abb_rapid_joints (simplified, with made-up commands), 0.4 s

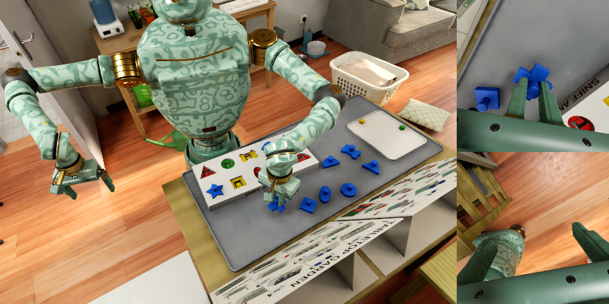R joints 151 74 -146 116 -110 91 -173, 439 -400 121, 0 0 -100, 1 -100 0, 110. L joints 88 33 -78 89 114 -114 44, 568 168 67, 1 0 -100, -75 -66 -1, 17. Torso joints 217. Base. Camera 1004 6 789, -68 5 -73, 17 98 -9
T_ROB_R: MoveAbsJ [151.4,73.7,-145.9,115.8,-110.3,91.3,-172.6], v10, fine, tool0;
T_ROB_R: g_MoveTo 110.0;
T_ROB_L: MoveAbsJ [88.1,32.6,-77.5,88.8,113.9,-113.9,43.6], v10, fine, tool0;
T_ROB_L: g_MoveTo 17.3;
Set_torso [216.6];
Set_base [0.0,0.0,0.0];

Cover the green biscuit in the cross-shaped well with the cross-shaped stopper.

T_ROB_L: MoveAbsJ [87.6,46.3,-78.7,111.4,117.8,-114.4,47.0], v300, fine, tool0;
T_ROB_L: g_MoveTo 0.4;
Set_base [0.0,0.1,0.0];
